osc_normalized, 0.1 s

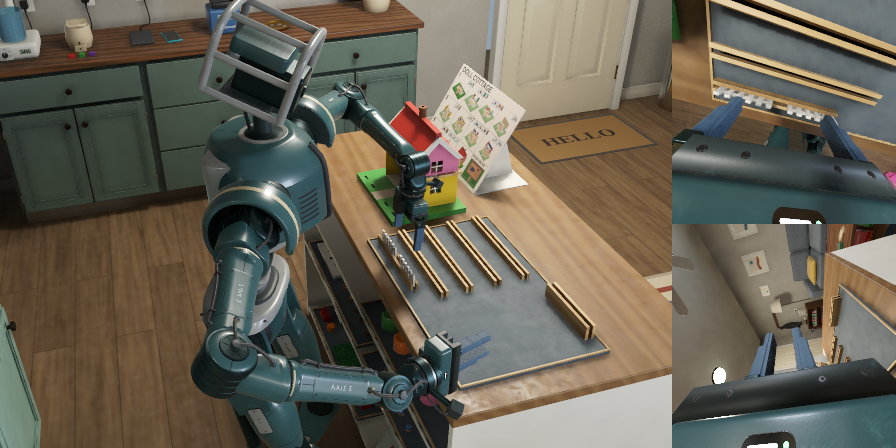R 489 -287 275, 74 68 -1, -1 0 -100, 24. L 309 323 105, -6 -1 -100, 49 -87 -2, 110. Base. Camera 415 -1360 1213, -15 83 -54, 99 16 -2

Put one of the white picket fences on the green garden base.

[0.000, 0.000, 0.000, 0.000, 0.000, 0.000, 0.57, 0.008, -0.107, -0.029, -0.029, 0.033, -0.020, -1.00, 0.000, 0.000, 0.000]
